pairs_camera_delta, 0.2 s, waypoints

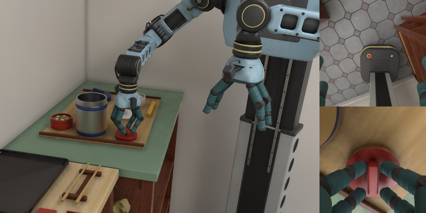R -115 73 1258, -7 93 36, 86 -13 50, 16, tips 19 -15 131, 19 17 131, -19 17 131, -19 -17 131. L 174 17 827, -7 93 36, -81 -26 52, 112, tips 19 66 131, 19 -66 131, -19 -66 131, -19 66 131. Base. Camera 1435, 7 -93 -36

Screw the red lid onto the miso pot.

R: position x=+0 y=+6 z=+3 rotation rx=+0.0 ry=-0.1 rz=+0.1 grip=-11 thumb thumb_x=+0 thumb_y=+6 thumb_z=+0 index index_x=+0 index_y=-6 index_z=+0 middle middle_x=+0 middle_y=-6 middle_z=+0 ring ring_x=+0 ring_y=+6 ring_z=+0 | L: position x=+0 y=+0 z=+0 rotation rx=+0.0 ry=+0.0 rz=+0.1 | base forward=+0 left=+0 turn_left=+0.0
